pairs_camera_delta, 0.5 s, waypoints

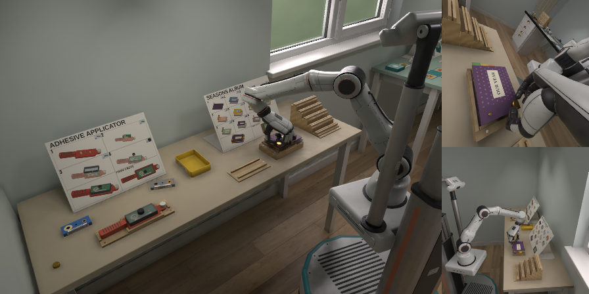R 282 -6 1583, 2 85 53, 98 8 -17, 13, tips 25 42 154, 25 91 156, 9 62 104, -14 57 89, -30 55 81. Base. Camera 924, -4 -84 -54

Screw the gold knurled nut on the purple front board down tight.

position x=+1 y=-2 z=+3 rotation rx=-1.6 ry=-52.9 rz=-34.8 thumb thumb_x=+0 thumb_y=+0 thumb_z=+0 index index_x=-1 index_y=+0 index_z=+0 middle middle_x=+0 middle_y=+0 middle_z=+1 ring ring_x=+0 ring_y=+0 ring_z=+4 little little_x=+0 little_y=+1 little_z=+2 | base forward=+0 left=+0 turn_left=+0.0
